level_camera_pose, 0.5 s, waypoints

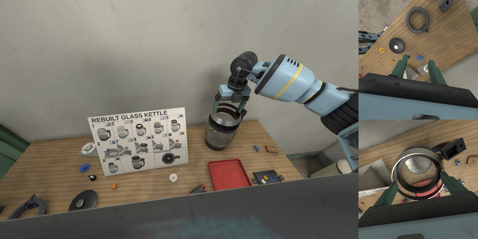R 222 381 431, 1 100 1, 100 -1 4, 105. L -554 334 151, 0 100 -2, -70 2 72, 50. Base. Camera 637, 0 72 70, 100 0 0
R556595358501600501600499504105 L362584288500600498430502572050 B500500500

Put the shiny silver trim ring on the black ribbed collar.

R555599358501600501600499504110
